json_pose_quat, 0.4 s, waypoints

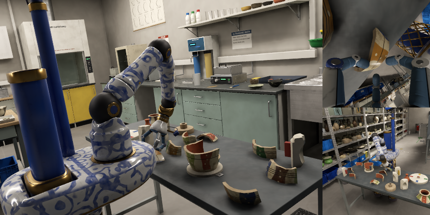R 331 203 47, -57 -5 -82, -82 -8 57, 42, tips 0 -25 126, 27 16 132, -27 16 133. Base. Camera -279 -873 499, 53 82 -20, 82 -56 -13
{"arm": {"position": [0.331, 0.203, 0.047], "rotation": [0.217, 0.707, -0.642, -0.203], "gripper": 0.042, "thumb": [0.000, -0.025, 0.126], "index": [0.027, 0.016, 0.132], "middle": [-0.027, 0.016, 0.133]}, "base": [0.000, 0.000, 0.000]}

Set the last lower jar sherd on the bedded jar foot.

{"arm": {"position": [0.313, 0.201, 0.034], "rotation": [0.217, 0.707, -0.641, -0.204], "gripper": 0.048, "thumb": [0.000, -0.033, 0.134], "middle": [-0.027, 0.015, 0.132]}}
